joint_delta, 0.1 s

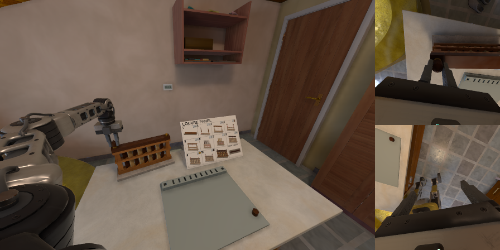R joints 122 58 -87 120 -59 107 -113, 320 -220 412, 0 0 -100, 0 -100 0, 110. L joints 71 87 -71 50 -91 90 16, 301 710 219, 0 1 -100, 80 -60 -1, 23. Torso joints 479. Base. Head 39 25. Camera 111 58 585, 70 57 -42, 63 -78 0

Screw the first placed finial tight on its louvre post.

R499500500500500499500500 L490498509497501500214492 B500500500
